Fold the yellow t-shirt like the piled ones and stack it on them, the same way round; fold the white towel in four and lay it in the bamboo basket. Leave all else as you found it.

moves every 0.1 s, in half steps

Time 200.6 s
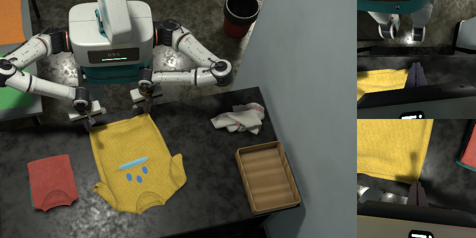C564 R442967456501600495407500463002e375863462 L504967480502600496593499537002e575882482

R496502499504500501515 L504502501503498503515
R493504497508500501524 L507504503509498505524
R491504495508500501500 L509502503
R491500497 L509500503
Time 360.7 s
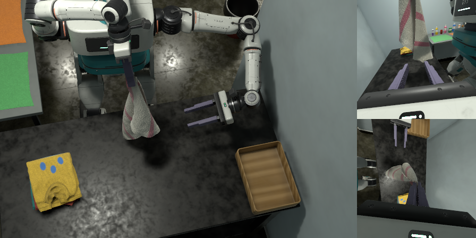C564 R491837440519590460506458409003e415809489 L544916448407531480480502598055e603880535

hold
hold
hold
hold
hold
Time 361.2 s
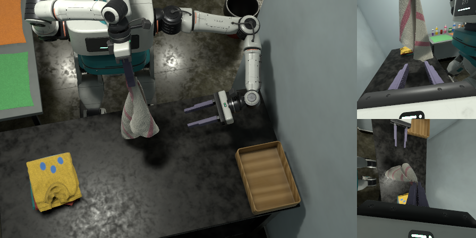C564 R491837440519590460506458409003e415809489 L544916448407531480480502598055e603880535

hold
hold
hold
hold
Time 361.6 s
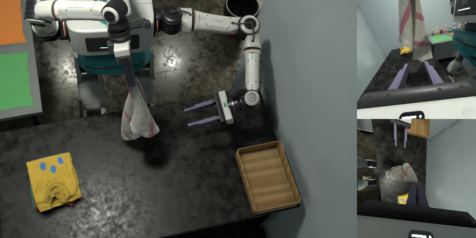C564 R491837440519590460506458409003e415809489 L544916448407531480480502598055e603880535

hold
hold
hold
hold
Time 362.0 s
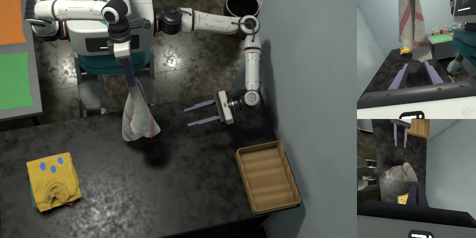C564 R491837440519590460506458409003e415809489 L544916448407531480480502598055e603880535

hold
hold
hold
hold
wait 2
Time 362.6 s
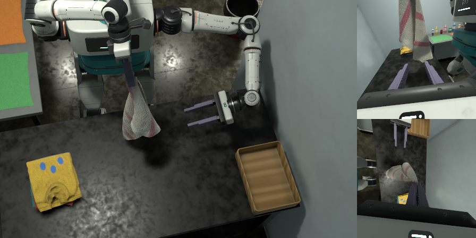C564 R491837440519590460506458409003e415809489 L544916448407531480480502598055e603880535

hold
hold
hold
hold
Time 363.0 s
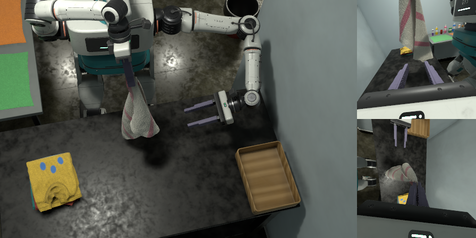C564 R491837440519590460506458409003e415809489 L544916448407531480480502598055e603880535

hold
hold
hold
R501498498498490506500 L496502499500504500500
R501498496497480509500 L494502498500508500500
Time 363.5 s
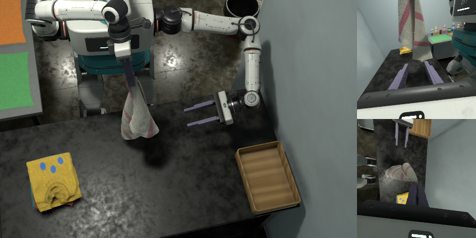C564 R491836439518590460510458410003e415809488 L543917448407531481481502598055e603880534

R504500495494476511500 L493504495500510500500
R503500497494476511500 L493504497501508503500
R503500497494476511500 L493504497501508503500e495512479
R504500495496476511500 L491504497500508500500
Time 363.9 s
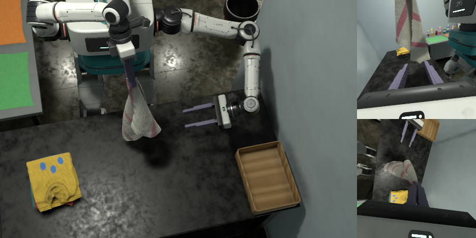C564 R492836438518590459529456415003e416810487 L542917447405529488488501599055e603881529

R504500495496476511500 L491506495500508500500
R504500495496476511500 L491504495499510502500
R502500494494476511500e504500500 L489506494501508503500
R503500493494476511500 L489506494502508501497
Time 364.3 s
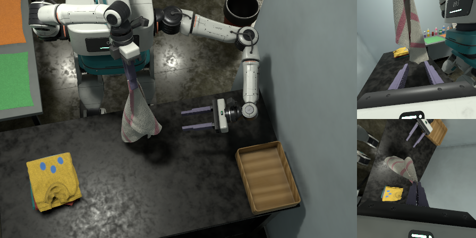C564 R493837437518590460550456425003e418811486 L539919446404528495495501600055e602882523

R504498495497476509500 L489506494500508500500
R504500495497476509500 L489506494500508500500
R505500493494476511500 L489506494500508500500
R505500493494476511500 L489506494499508502500
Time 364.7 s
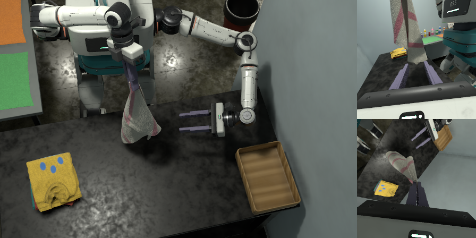C564 R494836436519590460566458438003e419812485 L537920444404528501501501600052e600883518

R504500495496476511500 L489506494501510503500e490516475
R504500495496478511500 L489506494502508501500e491516473
R505500493494478511500 L491506495500508500500e491516479
R504498495494476511500 L491504495499508502500
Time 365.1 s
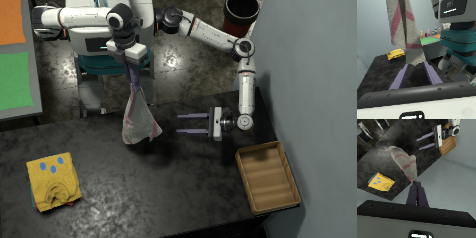C564 R495836435518590460578462450003e421813484 L535921443404527507507501600052e598887512

R502498494496476511500 L491506495501508503500
R502500494496476511500 L491506497502508501500
R504502495496476511500 L493504497500506500500e492514486
R503500497494476511500 L493504495e495516492
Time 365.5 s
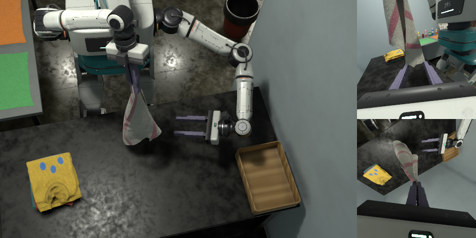C564 R495837433518590460590468469003e422814483 L533922442404526513513500599052e596889507

R503498497494476511500 L494504493e496512494
R501498496497478509500 L493502495e497510497
R501500498498486506500 L497500497e499502497
Le500498496
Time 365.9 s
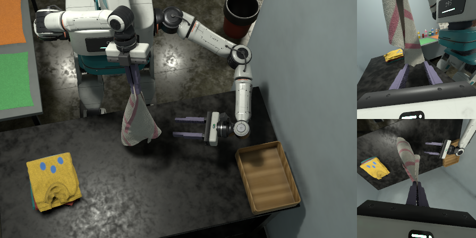C564 R496836433518590460594473481003e423815482 L532923441404526513513500599052e595891507

hold
hold
hold
hold
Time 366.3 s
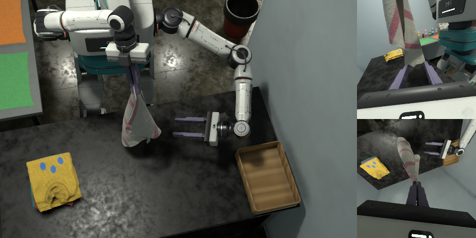C564 R496836433518590460594473481003e423815482 L532923441404526513513500599052e595891506

hold
hold
hold
hold
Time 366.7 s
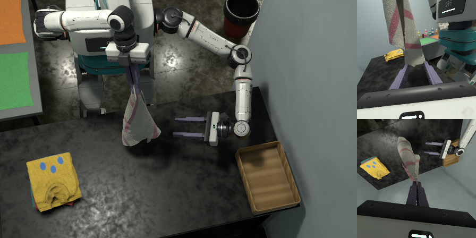C564 R496836433518590460594473481003e423815482 L532923441404526513513500599052e595891506

hold
hold
hold
hold
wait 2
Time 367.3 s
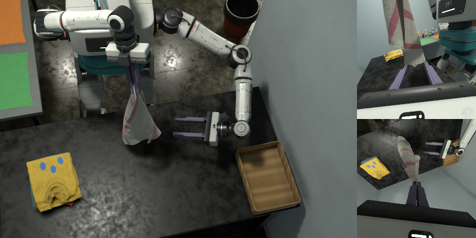C564 R496836433518590460594473481003e423815482 L532923441404526513513500599052e595891506

R501500503500496500500 L499500502
R501500503501492498500 L499500504e500510504
R499500504501490496500 L499502504e500510504
R499500504503488497500 L499502504e500508504
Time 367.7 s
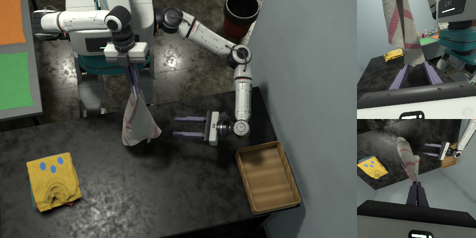C564 R496836433522590462595471487003e421815481 L532923442404526513513500599052e595892507

R500500504503486497500 L498500506e502508507
R502500505502484494500 L498500506e502508507
R500500506502484494500 L498500506e501508503
R498500506503484497500 L498500506e500508504
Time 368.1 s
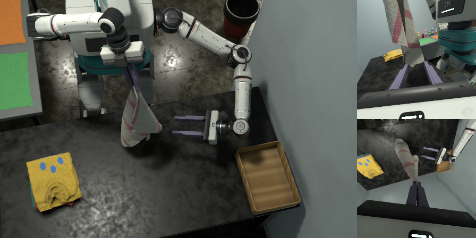C564 R496836434529590466595468497003e416816479 L531923443404526513513500599052e596894509

R500500504503484497500 L498500506e500510504
R502502505504482495500 L500500506
R502500507506482496500 L498502506
R500500506505482498500 L498500506
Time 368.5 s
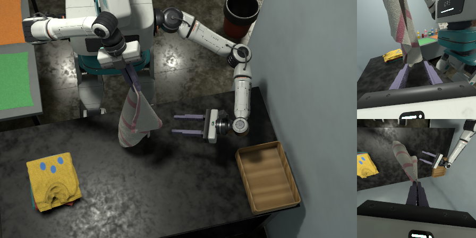C564 R496837436535590474594465508003e414817476 L531923444404526513513500599052e596895510

R500500506505482498500 L498500506
R500500506506482496500 L498500506
R500502504506482496500 L497500507
R500500504505482498500 L497500507
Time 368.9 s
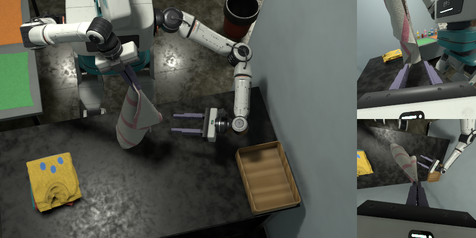C564 R496837437541590483591463519003e412820473 L530923446404526513513500599052e597895512

R500500506505482498500 L498500506
R502502507505480498500 L498502506
R500500506504482500500 L498502506
R500500506506482500500 L498500506
